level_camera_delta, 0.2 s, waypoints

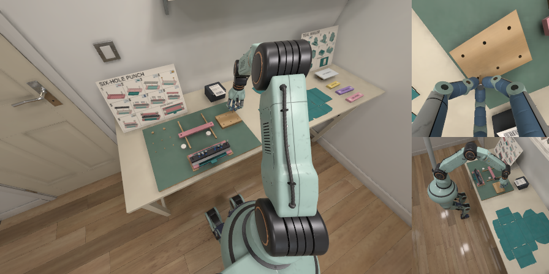R 169 599 621, -1 100 1, -82 -1 57, 7, tips 0 -12 146, 11 6 146, -10 5 146. Base. Head -26 56. Camera 1469, 0 83 56, 100 0 0

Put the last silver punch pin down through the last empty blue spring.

R480484453500500500493t500507496i490495494m510495494 B500500500
